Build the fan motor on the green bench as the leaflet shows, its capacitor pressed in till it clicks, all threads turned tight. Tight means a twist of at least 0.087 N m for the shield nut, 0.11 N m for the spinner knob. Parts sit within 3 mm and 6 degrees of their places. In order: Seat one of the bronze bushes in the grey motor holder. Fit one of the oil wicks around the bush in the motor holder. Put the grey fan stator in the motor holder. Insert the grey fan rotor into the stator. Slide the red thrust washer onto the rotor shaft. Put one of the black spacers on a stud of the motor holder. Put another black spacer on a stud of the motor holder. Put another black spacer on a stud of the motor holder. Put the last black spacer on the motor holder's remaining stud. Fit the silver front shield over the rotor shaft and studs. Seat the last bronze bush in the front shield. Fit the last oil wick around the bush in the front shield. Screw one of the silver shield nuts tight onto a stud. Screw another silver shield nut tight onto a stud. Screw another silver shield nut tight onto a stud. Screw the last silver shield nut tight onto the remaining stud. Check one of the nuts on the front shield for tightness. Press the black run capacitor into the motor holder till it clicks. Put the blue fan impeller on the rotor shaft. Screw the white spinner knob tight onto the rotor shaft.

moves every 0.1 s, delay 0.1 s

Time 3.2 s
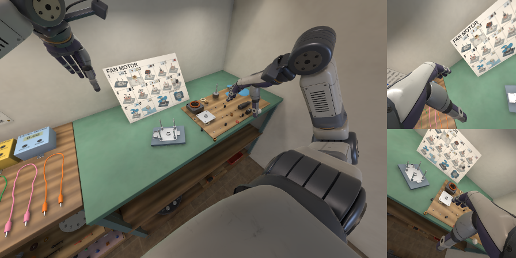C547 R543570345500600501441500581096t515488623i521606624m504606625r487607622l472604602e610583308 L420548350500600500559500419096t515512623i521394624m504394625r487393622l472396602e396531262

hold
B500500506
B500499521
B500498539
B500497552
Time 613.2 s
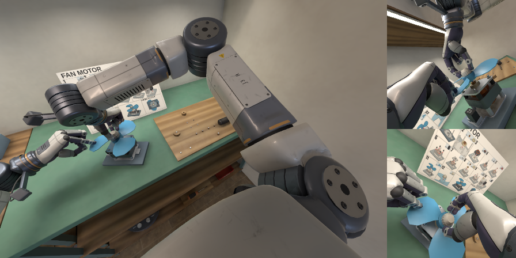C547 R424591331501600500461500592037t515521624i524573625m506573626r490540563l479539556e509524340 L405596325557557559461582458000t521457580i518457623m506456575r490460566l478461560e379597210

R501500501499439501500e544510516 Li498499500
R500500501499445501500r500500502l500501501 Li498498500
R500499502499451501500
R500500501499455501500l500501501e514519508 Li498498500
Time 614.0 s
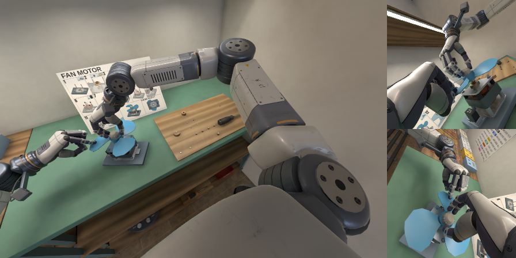C547 R425590331501600501402501481037t515521624i524573625m506573626r490541566l479539559e529536349 L405596325557557559461582458000t521457581i518456623m506456575r490460566l478461560e379597210

R500500501499448500500 Li497496501
R500501500499443501500e459521491 Li497498500
R500501500500439501500
R499500500500436501500 Li497498500
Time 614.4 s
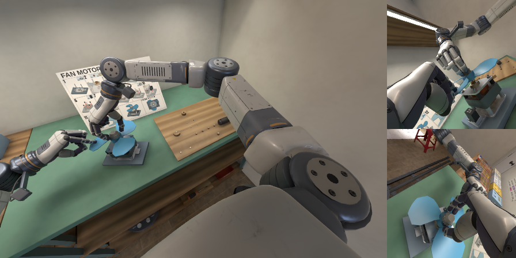C547 R425590331501600500434500425037t515521624i524573625m506573626r490541566l479539560e519547348 L405596325557558559461582458000t521456581i517454624m506456575r490460566l478461560e379597210

R499501500500435500500e435502469
R500501500500439500500 Le501498500
R500501500501445500500 Li497497501
R501501500501463499500
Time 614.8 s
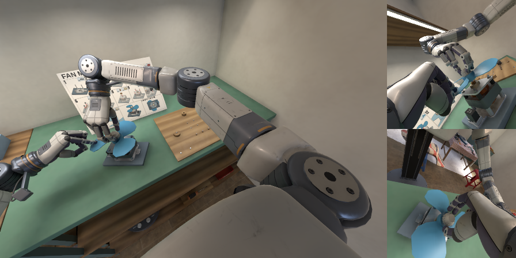C547 R425592331499600499510499401037t515521624i524573625m506573626r490541566l479539560e497550339 L405597325557557559461582458000t521456581i517454624m506456575r490460566l478461560e380598210

R499499501501481499500 Li497496501
hold
R501500501 Li497499500
hold
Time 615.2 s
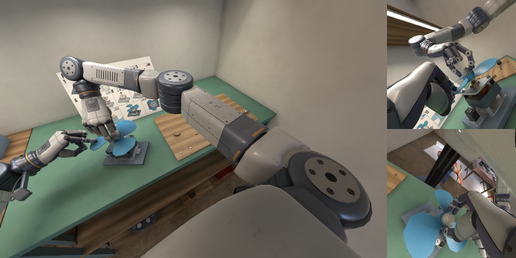C547 R425591331500600499543499410037t515521624i524573625m506573626r490541566l479539560e487548332 L405597325557557559461582458000t521456581i517451625m506456575r490460566l478461560e379597210

Li498500500
Rt500504500i500496500m500494499
R499501501501501500500 Li498502499
Rm500495500e499496500
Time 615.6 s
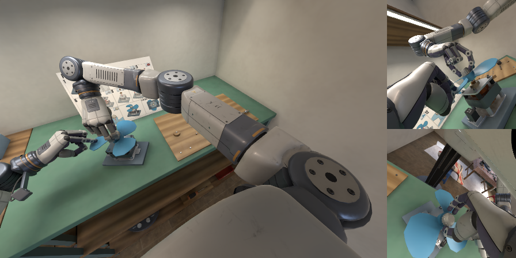C547 R425591331500600499543499410036t515521624i524572625m506572625r490541566l479539560e487548332 L405597325557557559461582458000t521456581i517450625m506456575r490460566l478461560e379597210

Rt500503500i500496500m500496500
R500500500501503500500t500503500i500496500m500496500 Li498502499
R500501500500508500500m501500500 Li499500500
R500502500500518500500t500498500i500496500
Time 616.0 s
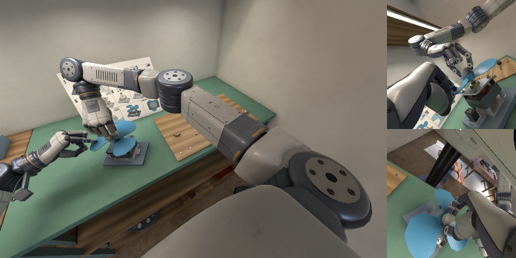C547 R425592331500600500541500409027t515525624i524567625m506566625r490541566l479539560e488548332 L405597325557557559461582458000t521456581i517451625m506456575r490460566l478461560e379597210

R500503500500533500500i500496500m500501500
R501503500500547500500t501510498i499497499m499494498r500500499l500500499e547504531 Li500501500
R501502501500559500500t502525493i498491497m499488496r500500497l501500497
R500502501500565500500t504536486i497485494m499482492 Li500502499
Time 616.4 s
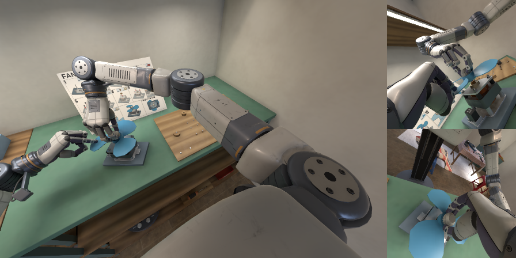C547 R425592331500600501505501400026t515525624i524564625m506567625r490541566l479539560e498550339 L405597326557557559461582458000t521456581i517451625m506456575r490460566l478461560e379597210

R499501500500567500500i498484494r500500497e565493525
R499501500500564501500i498483494m500481492r500500497l501500497e556480517
R499501500500558501500e545469509
R499501501500552502500r500500497
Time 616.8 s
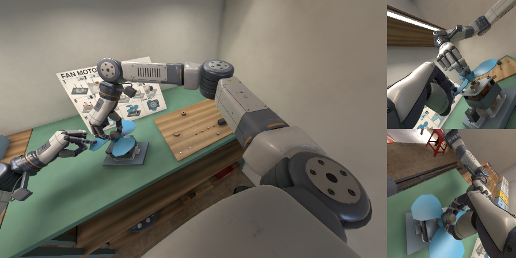C547 R425592331502600501429502429021t515529624i524563625m506566625r490540563l479539556e520546349 L405597325557557559461582458000t521456580i518454624m506456575r490460566l478461560e379597210

R499501501500548501500r500500497l500500498e519461497 Li500499500
R499501501500546501500
R499501501500544500500m498480491r499500497l500501498
R499502501500543500500t504529489i497486495m498482492e493473491
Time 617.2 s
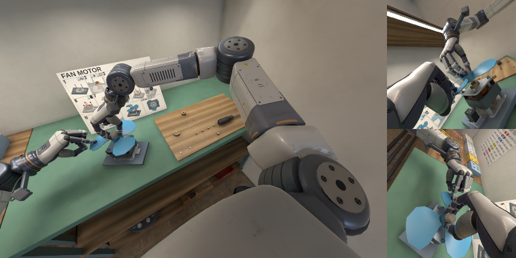C547 R425592331501600501401501486021t514529624i525563625m507567625r491540559l479539553e528532348 L405596326557557559461582458000t521456581i518454624m506456575r490460566l478461560e379597210

R499502501500546500500t504522493i497490497m498485494r499501498l500501499e487496496
R499502502500549500500t506524492i497490497m499484494l500501499e483518502 Li500499500
R499502503500554500500t506529488i497487495m499481492e471518498
R500502503500561500500t507533486i497485494m500480491r500501499l500501499 Li499498500
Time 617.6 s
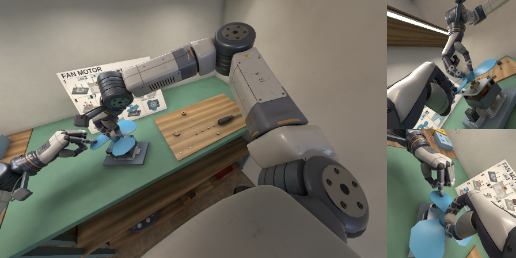C547 R424592331500600500409500542021t513529624i524563625m506567625r490541557l479540552e525528347 L405596326557557559461582458000t521456581i518453624m506456575r490460566l478461560e379597210

R500502502501566499500
R501502502501570499500r500501499e443494474 Li500498500
R501502502500570499500t509533486r500502499l500501500e442494469
R502502502500570499500
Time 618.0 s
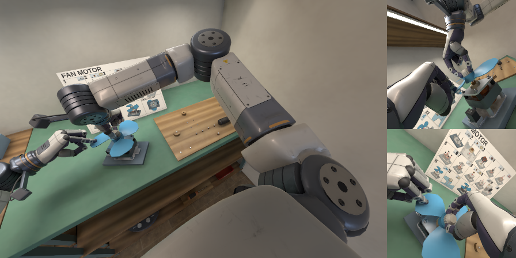C547 R424591331499600500468499595021t511528624i524561624m508566625r490542557l478541551e508528341 L405596326557557559461582458000t521456581i517451625m506456575r490460566l478461560e379597210

R502502501500567499500e453505470
R501502500499562499500t508534485i498487495e461517476
R501502499499548499500 Li500501500
R501502499499528499500m498483493
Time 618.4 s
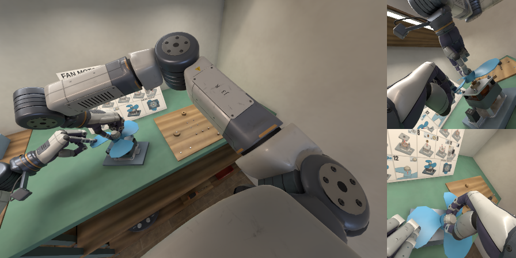C547 R424592332499600501551499586020t515528624i523561624m508565624r490543556l478542551e490530330 L405596326557557559461582458000t521456581i517451625m506456575r490460566l478461560e379597210

Li499500500
Li500502499
hold
Rt503527490i498490496m499486494
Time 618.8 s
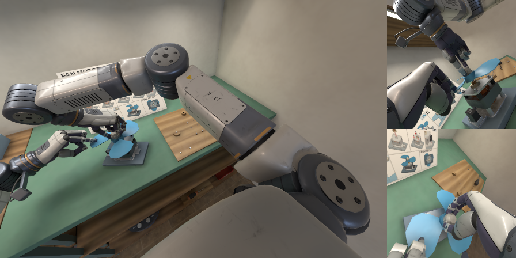C547 R424592332500600502571499571020t517528624i524561624m507565624r490543556l478542551e486533328 L405596326556557559461582458000t521456581i517449626m506456575r490460566l478461560e379597210

Rt501511497i499496499m500494498 Li501507497
R500501499499498500500t500499500i500501500m500501500 L501502500i501505498
R500499499499487500500t500497500i500503500m500503500 Li501505498
R499498499499472500500t500496499i500505500m500506500e515483507 Li499498501
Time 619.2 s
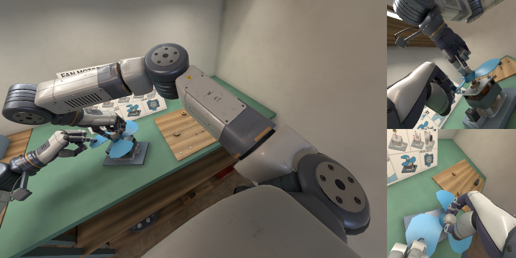C547 R424592332500600502570499571022t516526624i524561624m507565624r490543556l478542551e486533328 L405596326557557559461582458000t521456581i517451625m506456575r490460566l478461560e379597210

R500497499499455500500t499495500i500509501m500509501r500500503l500500502 Li500504499
R500498499499443500500t498495500i500508501r500497506l501498505e536477519
R501499499499436500500t499498501m500502501r500498504l501496505e545490528 Li501506498
R500500500499434500500t499500500r500498506l501498505 Li500503499
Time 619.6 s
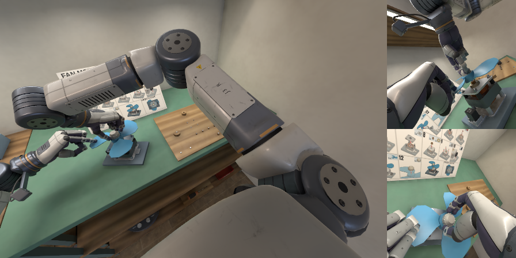C547 R424591332500600501527499596036t516521624i524570625m507574625r490542559l478542553e494527332 L405596325557557559461582458000t521456581i517451625m506456575r490460566l478461560e379597210

R500500500499434500500r500499505l500500503 Li500503499
R500500500499435500500l500500503e555507526 Li500504499
R501500500499437501500 Li501505498
R501499500499440501500
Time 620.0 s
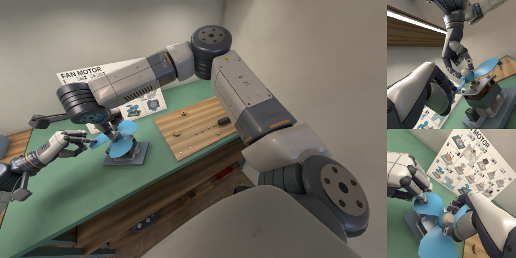C547 R424591331501600500445500584036t515521624i524572625m507573625r490540565l478540558e513527343 L405596325557557559461582458000t521456581i517452625m506456575r490460566l478461560e379597210

R500500501499444501500e536517514 Li500503499
R499500501499450501500 Li500503499
R499500501499453501500 Li500502499
R499500501499455501500 Li500502499
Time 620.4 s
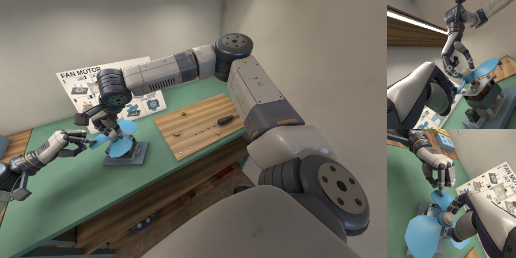C547 R424591331501600501403501525036t515521624i524572625m507573625r490540566l478539559e527533348 L405596325557557559461582458000t521456580i517454624m506456575r490460566l478461560e379597210

R500500501499455501500e499523504 Li500502499
R500501501499454500500 Li500501500
R499500501499451500500
R499501501499447500500e468524495
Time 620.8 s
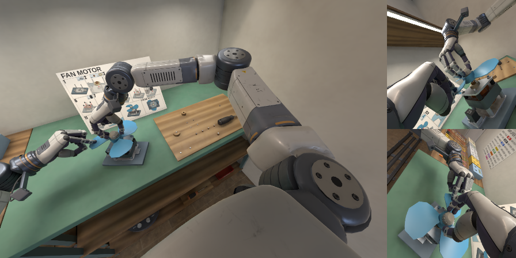C547 R425591331500600501406501467036t515521624i524572625m507573625r490540566l478539559e527541350 L405596325557557559461582458000t521456581i518454624m506456575r490460566l478461560e379597210

R499501501499441500500 Li500501500
R500500500500437500500
R500501500500435500500e438507475 Li500501499
R500501500500434500500
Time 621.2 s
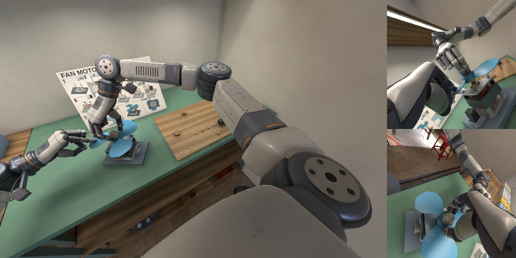C547 R425590331500600501452501412036t515521624i524572625m507573625r490540566l478539559e513549347 L405596325557557559461582458000t521456581i517452625m506456575r490460566l478461560e379597210

R500501500500440500500 Li500503499
R500500500500452499500e453491467 Li499498501
R500500500501463499500 Li500499501
R500500501502471499500e473481477 Li500503499
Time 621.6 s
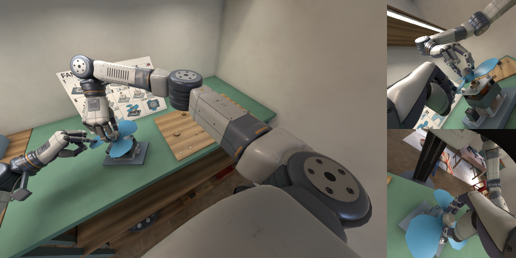C547 R425591331499600499526499404036t515521624i524572625m507573625r490540566l478539559e492549336 L405596325557557559461582458000t521456581i517451625m506456575r490460566l478461560e379597210

R500500501501481500500
Li501505498
hold
hold
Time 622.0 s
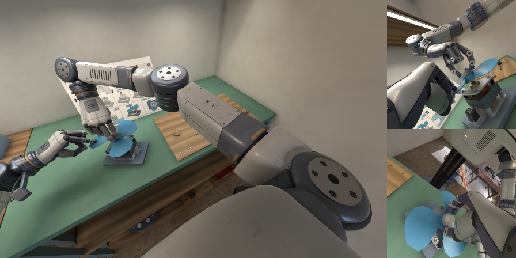C547 R425591331500600500552500414036t515521624i524572625m507573625r490540566l478539559e485545330 L405596325557557559461582458000t521456581i517452625m506456575r490460566l478461560e379597210

L500502501i501505498
R499500500 Li500504499
Li500503499
Rt500504500i500496500m500495500 Li501504499
